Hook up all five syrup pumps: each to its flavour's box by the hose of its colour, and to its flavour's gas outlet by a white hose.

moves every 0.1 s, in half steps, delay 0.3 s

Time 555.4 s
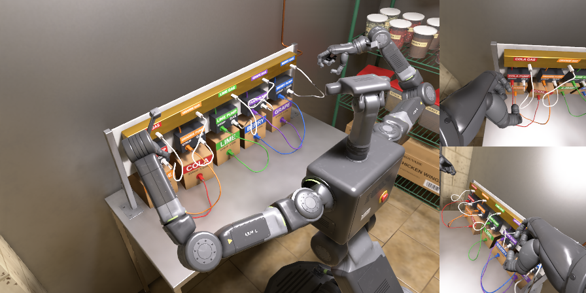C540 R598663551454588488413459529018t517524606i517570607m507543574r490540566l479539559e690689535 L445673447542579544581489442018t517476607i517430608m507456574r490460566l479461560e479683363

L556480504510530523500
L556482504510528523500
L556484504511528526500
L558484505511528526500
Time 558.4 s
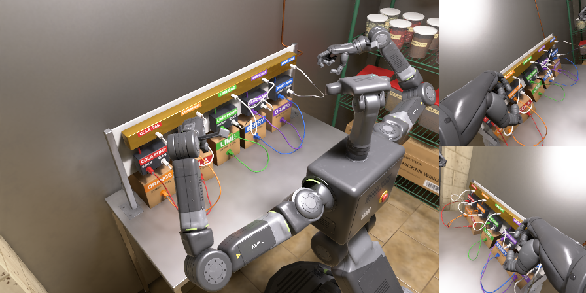C540 R598663551454588488413459529018t517524606i517570607m507543574r490540566l479539559e690689535 L481663450519588544516541410018t517476607i517430608m507456574r490460566l479461560e484687355

done
